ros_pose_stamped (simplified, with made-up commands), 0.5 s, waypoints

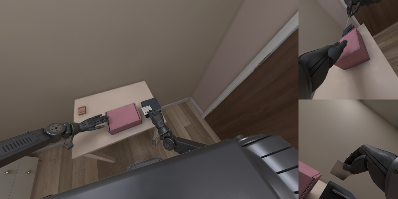R 406 -95 924, 89 31 -33, 34 4 94, 0, tips 13 35 104, 17 43 105, 4 44 105, -11 38 101, -24 40 92. L 413 232 867, 8 -18 -98, -40 89 -20, 25, tips 46 -87 62, 22 -120 81, 3 -129 86, -15 -121 83, -34 -105 70. Base. Head -15 54. Camera 123 -18 1472, 57 -15 -81, -26 -97 0
right_pose: {position: {x: 0.4058, y: -0.0946, z: 0.9243}, orientation: {x: 0.498, y: 0.647, z: 0.484, w: 0.314}}
right_gripper: {position: 0.0000}
right_thumb: {thumb_x: 0.0127, thumb_y: 0.0347, thumb_z: 0.1040}
right_index: {index_x: 0.0175, index_y: 0.0434, index_z: 0.1055}
right_middle: {middle_x: 0.0037, middle_y: 0.0435, middle_z: 0.1053}
right_ring: {ring_x: -0.0106, ring_y: 0.0382, ring_z: 0.1013}
right_little: {little_x: -0.0236, little_y: 0.0396, little_z: 0.0920}
left_pose: {position: {x: 0.4128, y: 0.2323, z: 0.8673}, orientation: {x: -0.210, y: 0.973, z: -0.098, w: 0.021}}
left_gripper: {position: 0.0248}
left_thumb: {thumb_x: 0.0462, thumb_y: -0.0873, thumb_z: 0.0624}
left_index: {index_x: 0.0221, index_y: -0.1205, index_z: 0.0809}
left_middle: {middle_x: 0.0034, middle_y: -0.1289, middle_z: 0.0855}
left_ring: {ring_x: -0.0146, ring_y: -0.1213, ring_z: 0.0828}
left_little: {little_x: -0.0339, little_y: -0.1047, little_z: 0.0700}
base: {forward: 0.0000, left: 0.0000, turn_left: 0.000}
head: {pan: -0.262, tilt: 0.942}

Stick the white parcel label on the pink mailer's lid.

right_pose: {position: {x: 0.4158, y: 0.0327, z: 0.9238}, orientation: {x: 0.496, y: 0.650, z: 0.484, w: 0.311}}
right_gripper: {position: 0.0001}
right_thumb: {thumb_x: 0.0136, thumb_y: 0.0452, thumb_z: 0.0994}
right_index: {index_x: 0.0174, index_y: 0.0367, index_z: 0.1030}
right_middle: {middle_x: 0.0039, middle_y: 0.0397, middle_z: 0.1033}
right_ring: {ring_x: -0.0105, ring_y: 0.0380, ring_z: 0.1011}
right_little: {little_x: -0.0236, little_y: 0.0395, little_z: 0.0920}
left_pose: {position: {x: 0.4127, y: 0.2327, z: 0.8673}, orientation: {x: -0.210, y: 0.973, z: -0.098, w: 0.021}}
left_gripper: {position: 0.0243}
left_thumb: {thumb_x: 0.0463, thumb_y: -0.0872, thumb_z: 0.0629}
left_index: {index_x: 0.0222, index_y: -0.1199, index_z: 0.0814}
left_middle: {middle_x: 0.0032, middle_y: -0.1285, middle_z: 0.0857}
left_ring: {ring_x: -0.0146, ring_y: -0.1233, ring_z: 0.0808}
left_little: {little_x: -0.0343, little_y: -0.1045, little_z: 0.0704}
